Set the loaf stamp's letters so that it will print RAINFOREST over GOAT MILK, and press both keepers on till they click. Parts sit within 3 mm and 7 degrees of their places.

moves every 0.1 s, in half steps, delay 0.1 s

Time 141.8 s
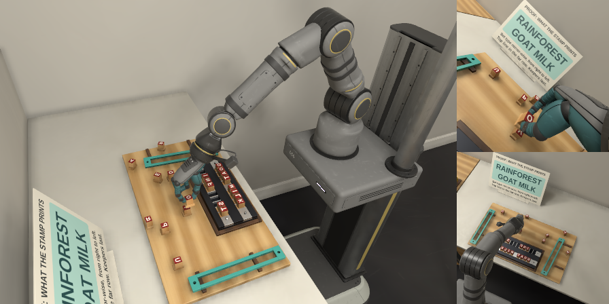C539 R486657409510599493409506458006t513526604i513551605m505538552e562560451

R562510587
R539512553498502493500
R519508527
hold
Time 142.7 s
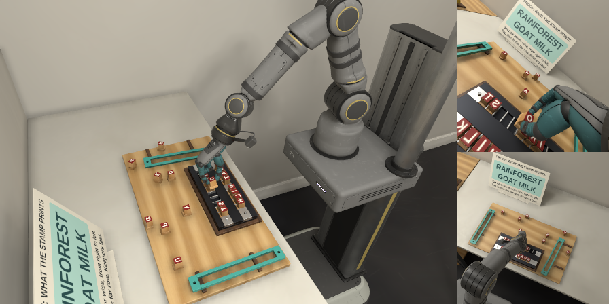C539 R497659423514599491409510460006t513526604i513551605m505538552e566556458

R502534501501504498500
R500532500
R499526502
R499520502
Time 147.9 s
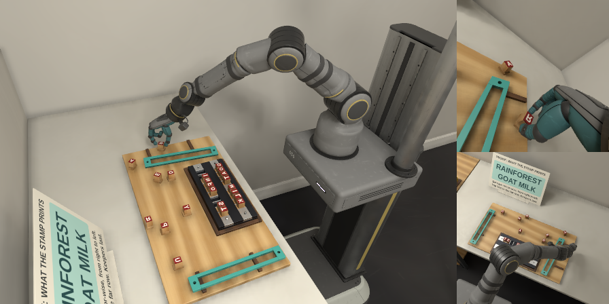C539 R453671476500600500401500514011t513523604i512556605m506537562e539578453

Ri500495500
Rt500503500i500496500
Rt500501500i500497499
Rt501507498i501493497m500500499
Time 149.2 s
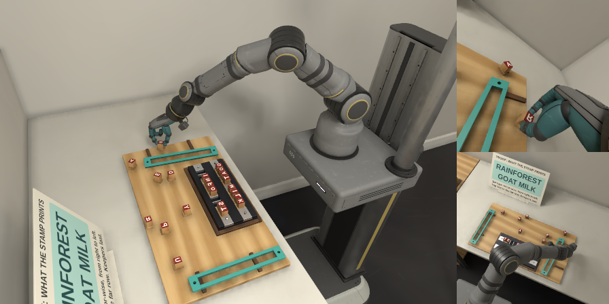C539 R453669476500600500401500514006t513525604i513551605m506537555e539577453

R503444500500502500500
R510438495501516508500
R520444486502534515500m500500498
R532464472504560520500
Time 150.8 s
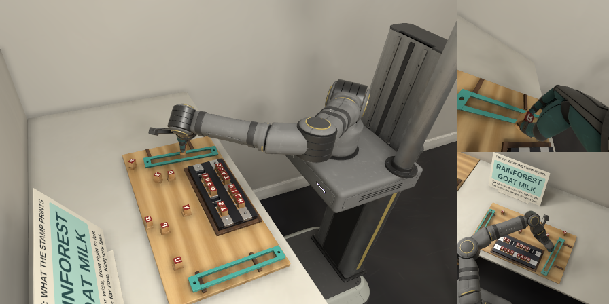C539 R477658455491599508527494596006t513525604i513551605m506537552e553612410

R551500457489606509500
R551502457489606512500t502513496i502489497e476478521
R550502459491604513500e482454521
R544506465491590513500e494454513
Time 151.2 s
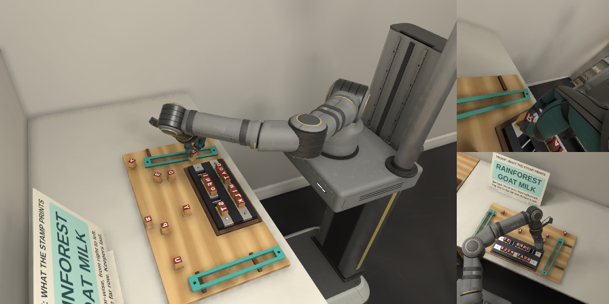C539 R484658449489599508570502572006t513526604i513551605m506537552e550612413

R535510472492570512500e499466507
R522510484493542508500
R511506491
hold
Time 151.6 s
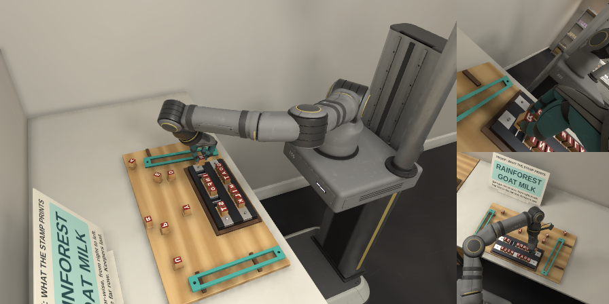C539 R489659444486599509591510541006t513526604i513552605m506537552e550606414

hold
R499500502500502500500
hold
hold
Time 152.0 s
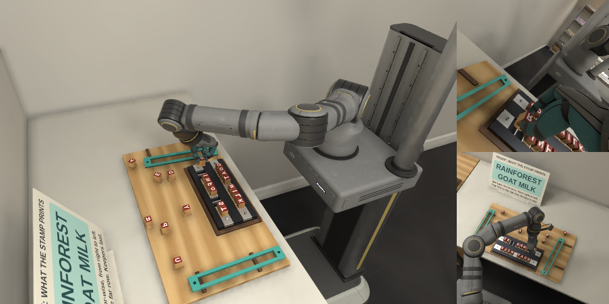C539 R489659444486599509591510540006t513526604i513552605m506537552e549606414

hold
R499512502501502493500
R496526502502504486500
R494532500502504486500e469510523
R496532502e479500518
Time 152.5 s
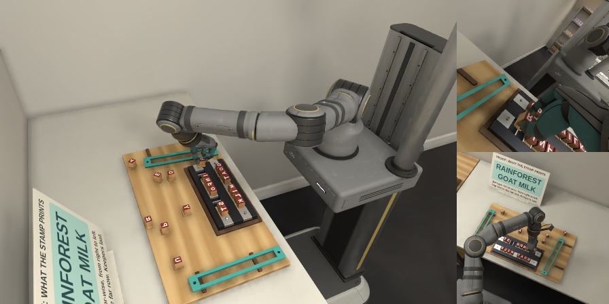C539 R489661444489599510592507539006t513526604i513552605m506537552e548607415

R497524500e489500509
R500518500
R503512500
R506506500498500499500
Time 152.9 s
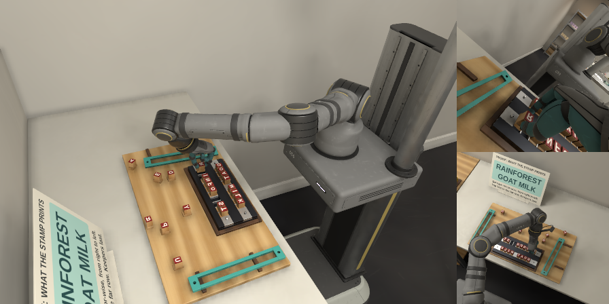C539 R488665444493599510593503538006t513526604i513552605m506537552e545607417

R503506500495500493500
R497508503491500486500
R492510506486500480500
R489512509484500476500t502509498i501491497
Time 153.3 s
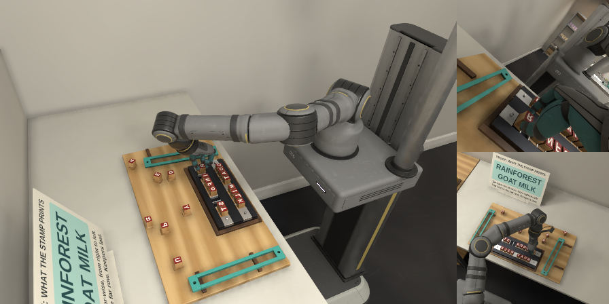C539 R489667444497600507593500538006t513526604i514551605m506537552e543608420

R492508509487500481500t500503499i500497499e462500544
R495504506492500488500t500499500i500501500
Rt500499500i500501500
Rt500498500i500502500
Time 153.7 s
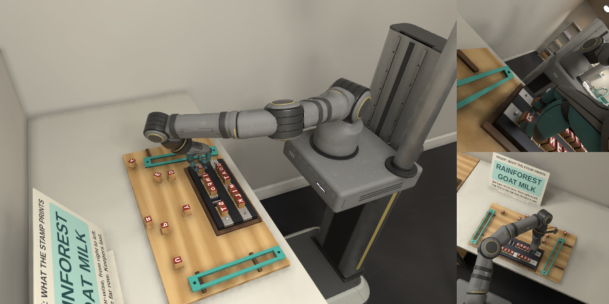C539 R488668445507600501592493538008t513525604i513553605m506537552e538609425

Rt500498500i500502500
Rt500496500i500504500
Ri500505500m500500502
Rt500498500m500499505
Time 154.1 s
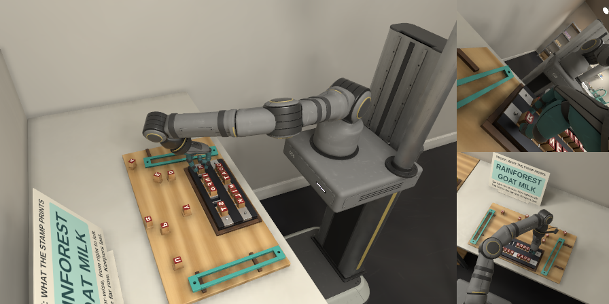C539 R488668445507600501592493538012t513522604i513556605m506537552e538608426

Rm500498506
Rt500499501m500499506
R500498500m499500505
R500494500t500499500e500490503
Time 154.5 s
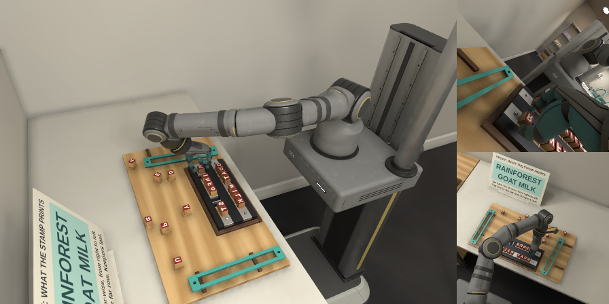C539 R488668445507600501592493538015t513520604i513559605m506536559e538608425

R500480500m500501502e502480504
R499464502500498500500e503478503
R492458501500484500500
R483460498500464500500m500500501
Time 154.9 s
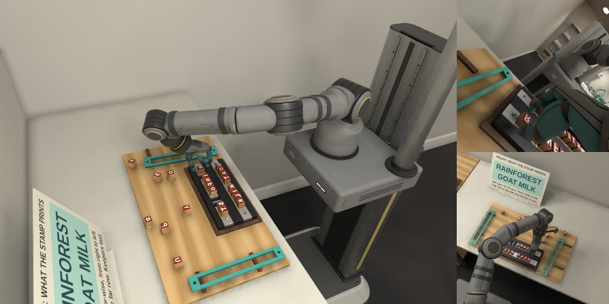C539 R488666445507600501592493538016t513519604i513559605m505536562e538606426

R471474496499436502500
R463484494500414503500
R456494493499398504500
R453496493499392504500
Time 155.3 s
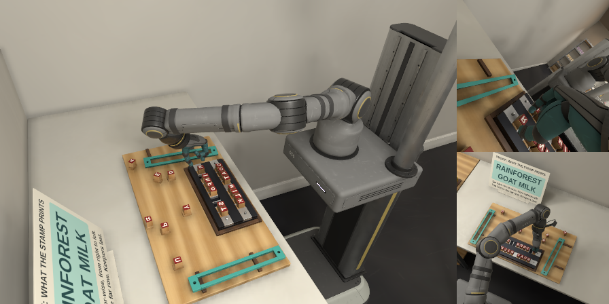C539 R483661444506600502574494567016t513519604i513559605m505536562e541604422

R451498492499390502500
R451498492499388502500
R451498492499388502500e558472461
R451498492497388503500e559466466
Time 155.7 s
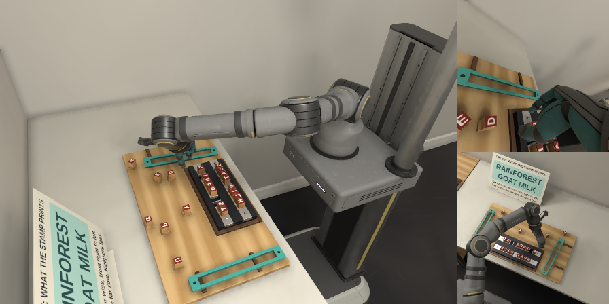C539 R476661443503600503530496595016t513519604i513559605m505536562e547602417

R451498495497388503500
R451500495497388503500
R451500495499388502500
R450500493497388500500
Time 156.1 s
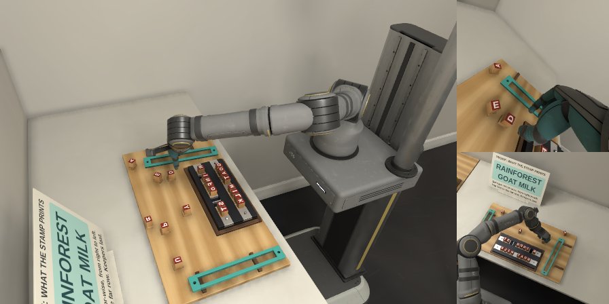C539 R469660442500600502470498595016t513519604i513559605m505536562e555595414

R451500495497388500500
R451502495497392500500
R459506496497408500500
R469510496499428502500
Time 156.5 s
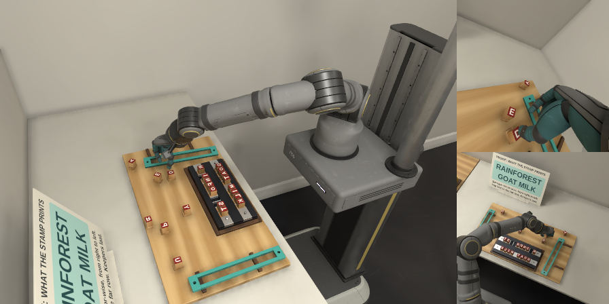C539 R460661440501600501417500555016t513519604i513559605m505536562e554582423

R479508497497456503500
hold
R496502499
hold
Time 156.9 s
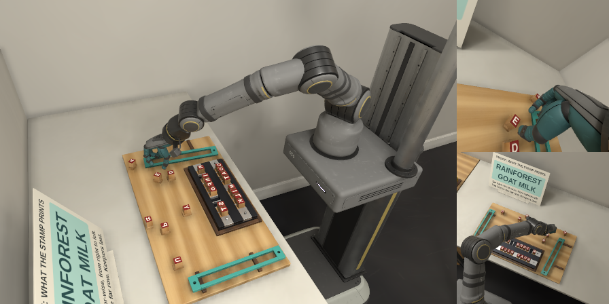C539 R457662440500600500406500533016t513519604i513559605m505536562e551578429

hold
hold
R498518496
R498534493
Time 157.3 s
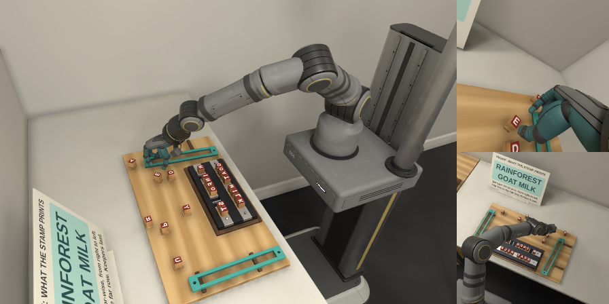C539 R457663440499600500405499533016t513519604i513559605m505536562e551578429

R498544493
R498542496
R498532499
R500520500t500502500i499497500
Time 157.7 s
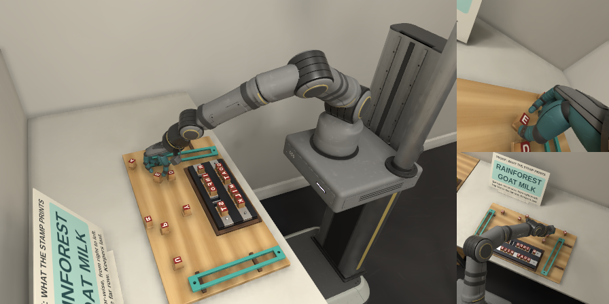C539 R456669439500600500406500533016t513519604i513559605m505536562e549581428

R500510500t500508500i500495500
Rt500505500i500495500
Rt500504500i500494500
Rt500503500i500495500
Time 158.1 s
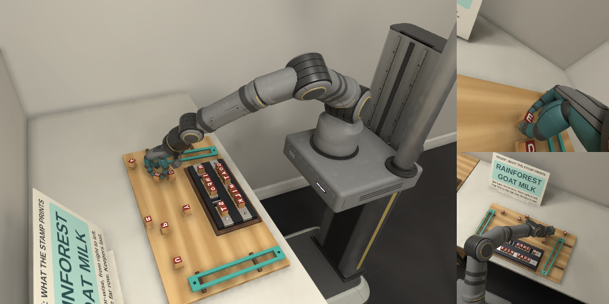C539 R456671438500600500406500533008t513525604i513555606m505536562e548582428

hold
Rt500501500i500496499
Rt500506498i501492497m500500498
Rt501512496i502487495m500500497
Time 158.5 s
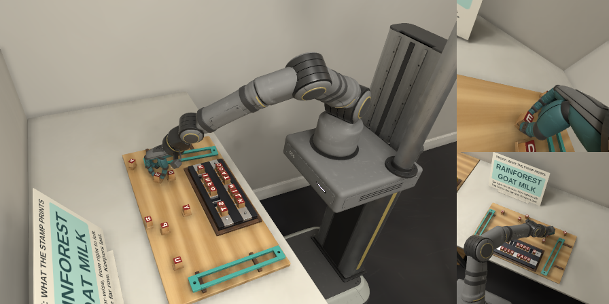C539 R456671438499600500406500533007t513524605i513551605m505536562e548582428

Rt501514496
Ri502488496m500500497
Rt501514496m500500497
hold
Rm500500497
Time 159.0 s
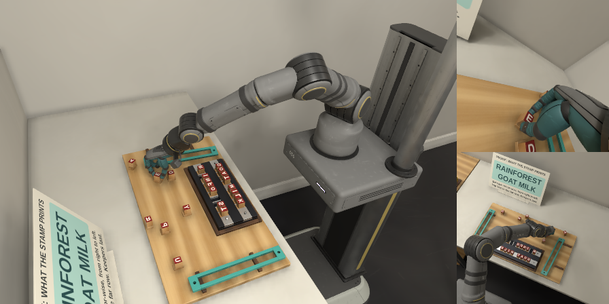C539 R456671438499600500406500533006t513526604i513551605m506537557e548582428

R499496502
R499486502
R499472502m500500498
R502456501
R503444500500498500500
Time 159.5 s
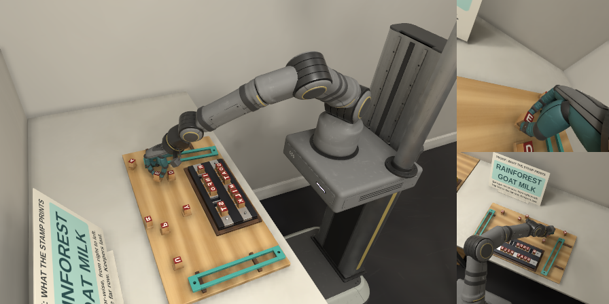C539 R456668439499600500406499533006t513526604i513551605m506537555e549581428

R508438497502484504500t502513496m500501498
R515444492502466510500
R522462490501450514500
R528480490499440513500
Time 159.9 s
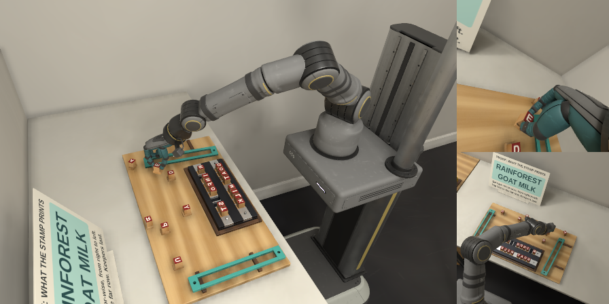C539 R458660438497600500403497523006t513526604i513551605m506538553e553572434

R529492488498434511500
R527496487496434510500
R526492486496436510500
R523490486495436509500
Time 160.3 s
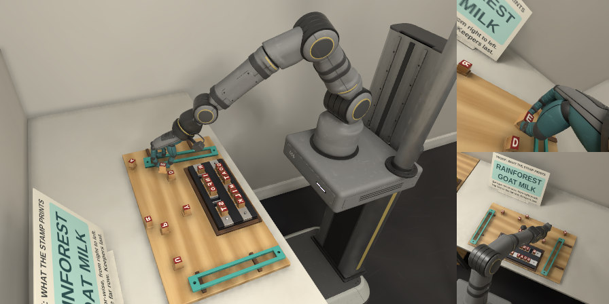C539 R462659436492600498401491489006t513526604i513551605m506538553e552565455

R524490484495434506500
R526492483493426505500
R528490480492416503500
R531488480492406501500e478588667
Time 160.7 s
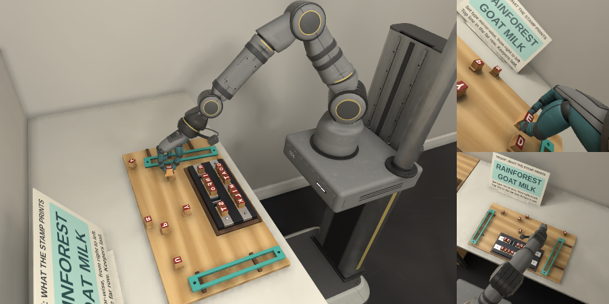C539 R467659434491599494410489458006t513526604i513551605m506538553e549566473

R533484481493398499500e476602639
R534488482494392498500e470606598
R537492479495390496500
R540496479498390493500
